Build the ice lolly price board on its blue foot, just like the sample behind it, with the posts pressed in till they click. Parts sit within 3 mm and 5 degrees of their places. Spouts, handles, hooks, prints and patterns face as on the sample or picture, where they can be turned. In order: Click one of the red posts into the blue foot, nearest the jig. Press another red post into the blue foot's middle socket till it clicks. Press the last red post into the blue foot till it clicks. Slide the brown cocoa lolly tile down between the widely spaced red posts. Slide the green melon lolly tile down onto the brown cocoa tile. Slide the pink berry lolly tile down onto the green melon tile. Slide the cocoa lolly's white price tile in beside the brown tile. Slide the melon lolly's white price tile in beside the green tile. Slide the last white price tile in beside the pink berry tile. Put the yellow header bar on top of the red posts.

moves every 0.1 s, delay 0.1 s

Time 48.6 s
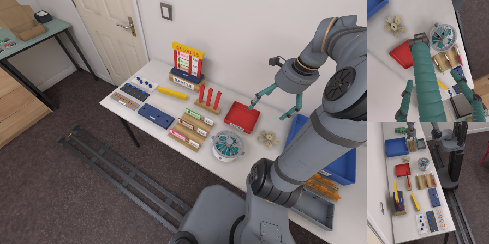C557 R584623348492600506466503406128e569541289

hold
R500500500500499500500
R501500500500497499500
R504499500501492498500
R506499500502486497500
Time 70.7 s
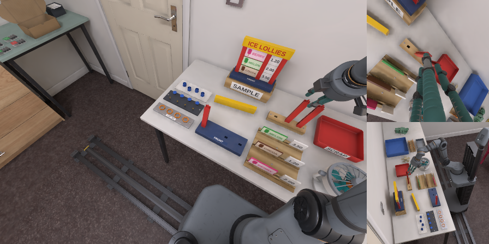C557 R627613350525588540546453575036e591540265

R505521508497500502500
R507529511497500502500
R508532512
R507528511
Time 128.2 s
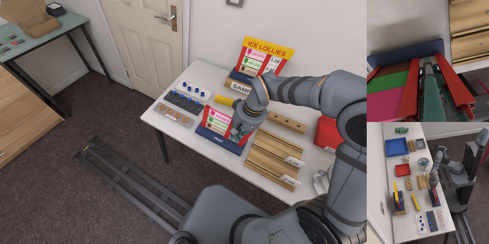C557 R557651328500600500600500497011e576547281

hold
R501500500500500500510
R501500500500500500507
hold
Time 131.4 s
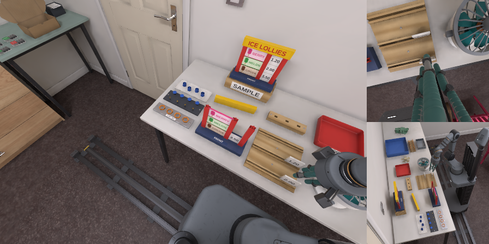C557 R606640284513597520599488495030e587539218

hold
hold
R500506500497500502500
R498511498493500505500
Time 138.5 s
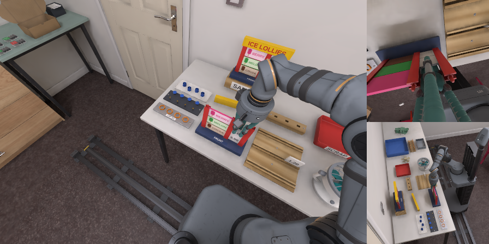C557 R557637328500600500600500497019e577550274

R500466500
R501455499
R501448499501500499500
R511455495502500498511
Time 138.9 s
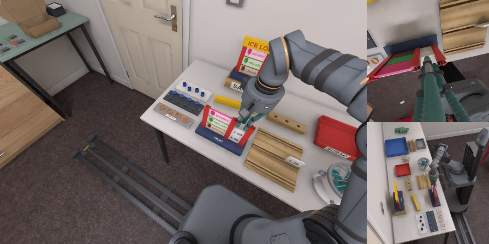C557 R557619328500600501600500497019e579545272

R530472488504501497500
R545491482505501496500
R550506479505500496500
R548517480505500496500
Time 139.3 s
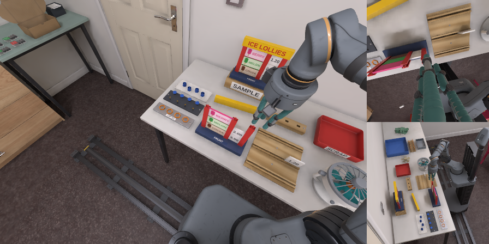C557 R576614320506599509600495497029e585542259

R546524481505500496500
R544526481505500496500
R544527481506500496500
R545528482506500496500
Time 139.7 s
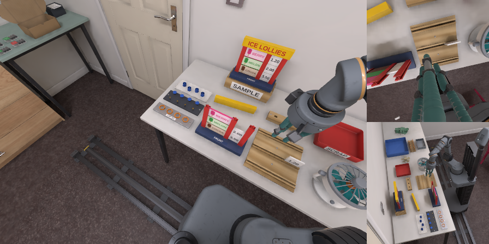C557 R593624313511598517599490496030e590540243

R544527482506500497500
R543526483506500497500
R540524484505500497500
R532519487504500497500
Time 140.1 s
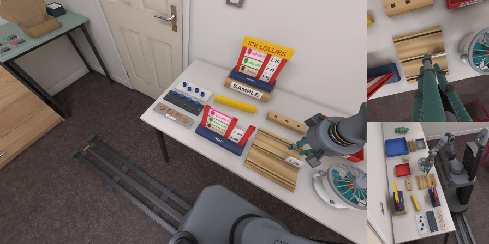C557 R613637305515596525599486495030e591540235

R522513492503500497500
R511506496
R504502498
hold
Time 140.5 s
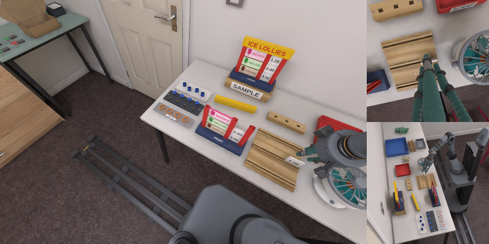C557 R618640303517595527599484495029e592540234

hold
hold
R500506500496500503500
R500513499490500506500
R500519499485500509500e515511538
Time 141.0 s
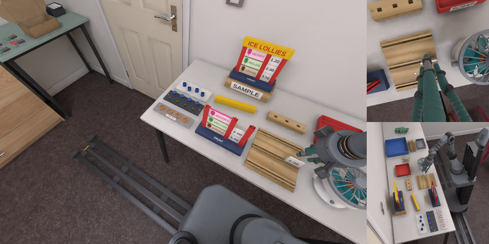C557 R618642303513597521599488495029e594541239

R499523499483500511500e519515544
R499524498486501509500e517516539
R499522498492501505500
R499518499497500502500
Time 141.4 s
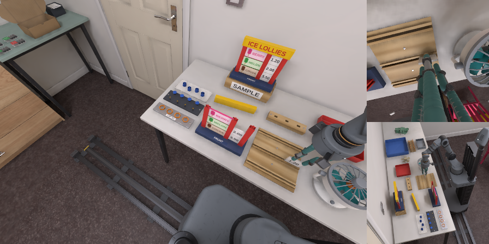C557 R617652302500600501600500496030e600547254

R500513500499500500479
R500508500500500500500
hold
hold
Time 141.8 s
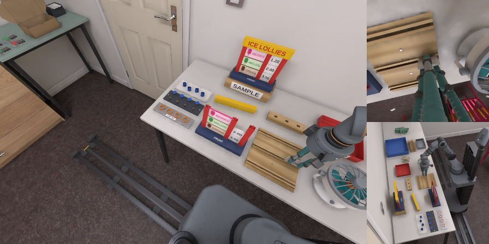C557 R617656302500600500600500496016e601548257

hold
hold
hold
R500500500500500500496
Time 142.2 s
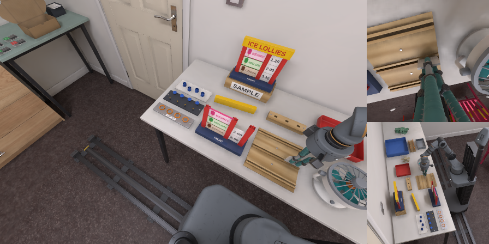C557 R617656302500600500600500496012e601548256

hold
hold
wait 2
R500494500
R500485500
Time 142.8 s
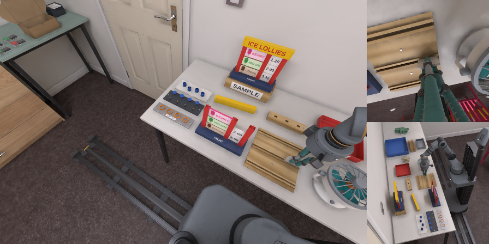C557 R617656302500600500600500496011e601548256

R499472500
R498461501
R495452503
R490449504
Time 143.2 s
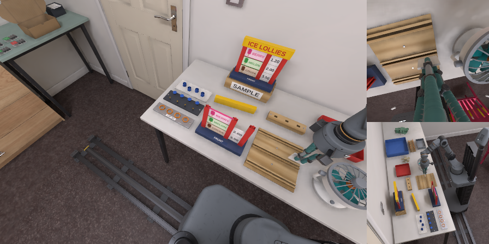C557 R616642303500600501600500496011e598544250

R483450507
R477452510
R469458514
R463465516
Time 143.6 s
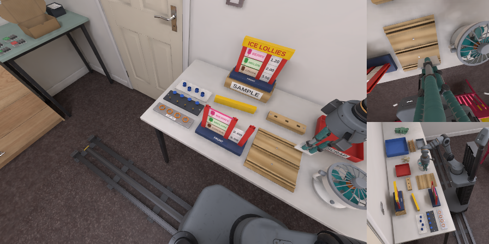C557 R606619307500600501600500496011e594541249

R457472519
R453480520
R450488521500500500500
R449493522
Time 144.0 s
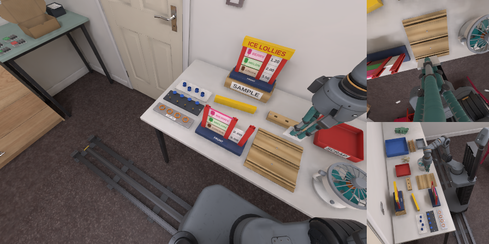C557 R587609315500600500600500496011e590541256

R449496522
R450499521
R453500520
R458500518
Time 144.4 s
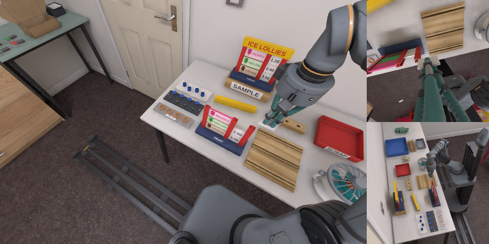C557 R568609323501600500600499496011e583542268

R470500513
R482500508e493506511
R493500503
R498500500
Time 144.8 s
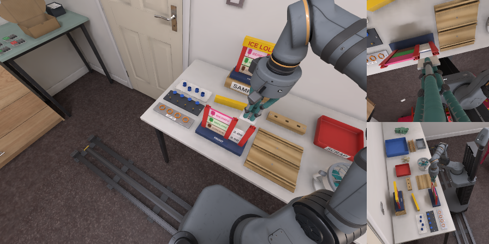C557 R556609328500600500600500496011e578544274

hold
hold
R501505500
R502510499
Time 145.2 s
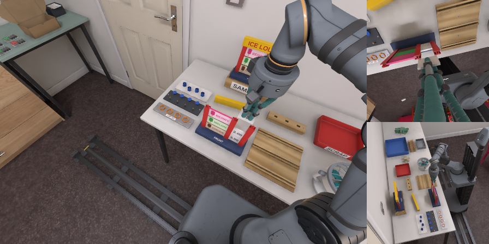C557 R556609328500600500600500496011e579544274

R501514500
R500515500
R500518500
R500520500
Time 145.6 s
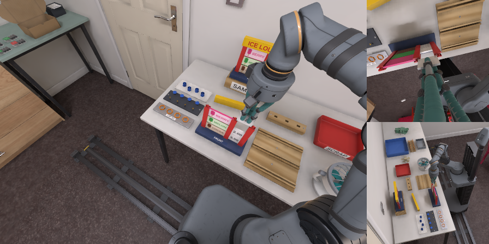C557 R557615328500600500600500497011e579544273

R500522500
R500522500
R501518500
R500511500
